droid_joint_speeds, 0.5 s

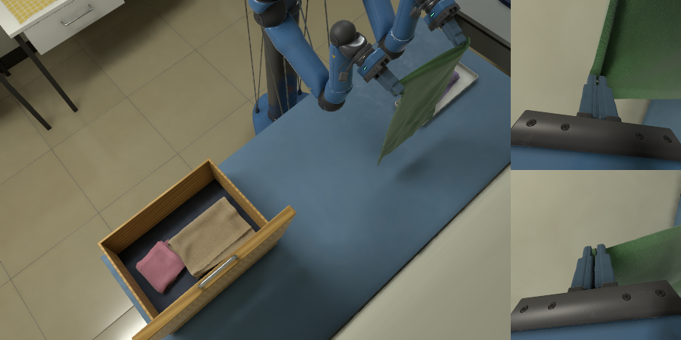R joints -2 51 135 2 -114 -89, 602 -187 1392, 95 7 -31, -31 0 -95, 7. L joints -19 51 131 -9 -110 92, 603 75 1394, 94 -16 -31, -31 1 -95, 3. Torso joints 677. Base. Camera 953 -910 2425, -37 23 -90, 64 77 -7

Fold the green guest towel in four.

[0.03, 0.00, 0.02, 0.04, -0.02, 0.01, 0.93, -0.04, 0.01, 0.01, -0.04, -0.01, -0.01, 1.00, 0.000, -0.033, -0.043, -0.001]
